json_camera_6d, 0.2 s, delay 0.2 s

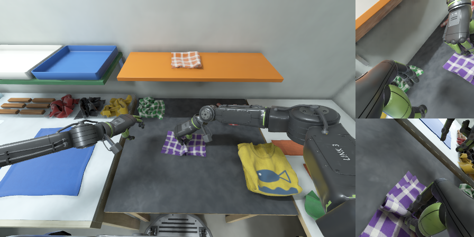R 21 120 685, -1 66 75, -100 1 -2, 0, tips 16 29 124, 22 44 124, 3 43 123, -10 43 56, -22 42 51. L -184 58 612, 16 43 89, -51 81 -30, 46, tips 15 -17 124, 24 -77 125, 6 -77 125, -10 -40 66, -22 -39 60. Base. Camera 610, 0 -66 -75
{"right": {"position": [0.021, 0.120, 0.685], "rotation": [0.016, 0.754, -0.657, -1.000, 0.005, -0.019], "gripper": 0.000, "thumb": [0.016, 0.029, 0.124], "index": [0.022, 0.044, 0.124], "middle": [0.003, 0.043, 0.123], "ring": [-0.010, 0.043, 0.056], "little": [-0.022, 0.042, 0.051]}, "left": {"position": [-0.184, 0.058, 0.612], "rotation": [0.844, 0.406, -0.351, -0.512, 0.806, -0.298], "gripper": 0.046, "thumb": [0.015, -0.017, 0.124], "index": [0.024, -0.077, 0.125], "middle": [0.006, -0.077, 0.125], "ring": [-0.010, -0.040, 0.066], "little": [-0.022, -0.039, 0.060]}, "base": [0.000, 0.000, 0.000]}

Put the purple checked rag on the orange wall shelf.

{"right": {"position": [0.022, 0.109, 0.671], "rotation": [0.017, 0.752, -0.659, -1.000, 0.005, -0.020], "gripper": 0.000, "thumb": [0.017, 0.047, 0.119], "index": [0.021, 0.038, 0.121], "middle": [0.005, 0.037, 0.120], "ring": [-0.010, 0.044, 0.056], "little": [-0.021, 0.041, 0.051]}, "left": {"position": [-0.184, 0.058, 0.613], "rotation": [0.844, 0.406, -0.351, -0.512, 0.806, -0.298], "gripper": 0.046, "thumb": [0.015, -0.016, 0.124], "index": [0.024, -0.078, 0.125], "middle": [0.006, -0.077, 0.125], "ring": [-0.010, -0.040, 0.066], "little": [-0.021, -0.039, 0.060]}, "base": [0.000, 0.000, 0.000]}
